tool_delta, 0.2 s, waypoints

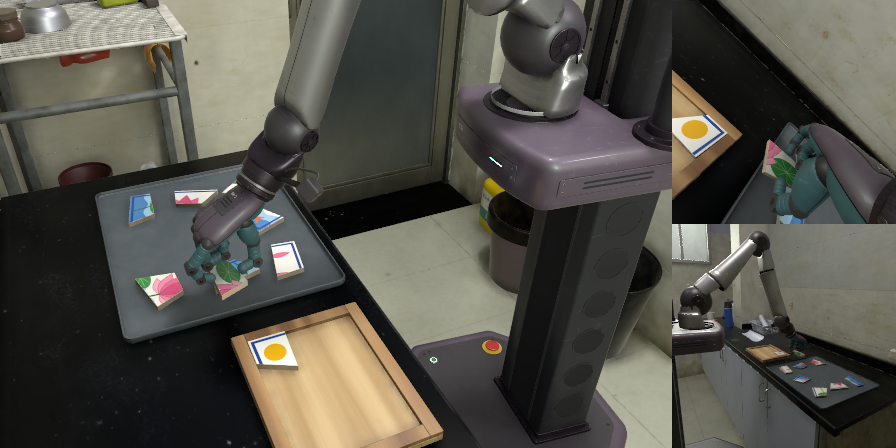R -164 568 702, -6 100 -3, -84 -7 -53, 21, tips 17 22 106, 17 71 107, 6 45 63, -10 42 57, -22 42 51. Base. Camera 623, 0 56 83, 100 1 0

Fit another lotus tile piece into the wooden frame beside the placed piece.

R583475503497499507485t500507498i501494498m500500500r500500500l501499500 B500500500
